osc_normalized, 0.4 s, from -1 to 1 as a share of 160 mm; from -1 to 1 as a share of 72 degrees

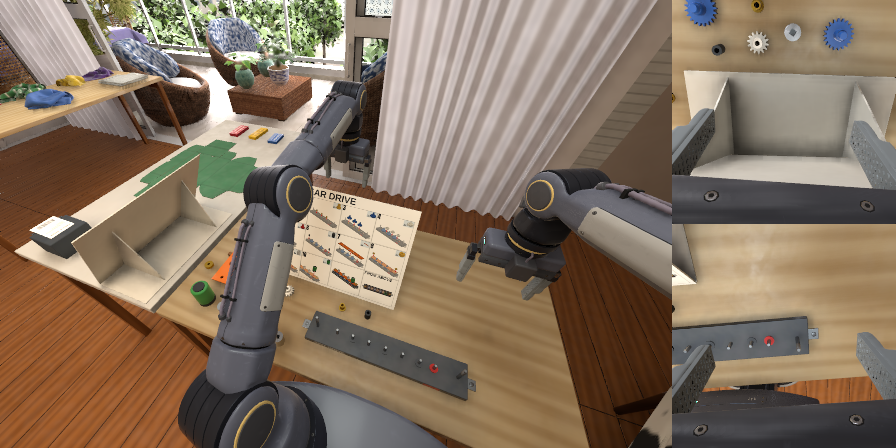R 412 -170 1048, 0 0 -100, 0 -100 0, 110. L 644 216 1054, 2 0 -100, -7 -100 0, 105. Base. Camera 50 28 1486, 66 25 -71, 35 -94 0

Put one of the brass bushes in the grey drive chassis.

[0.000, 0.000, 0.000, 0.000, 0.000, 0.000, -1.00, -0.075, 0.271, 0.198, -0.016, -0.063, -0.258, 0.22, 0.000, 0.000, 0.000]
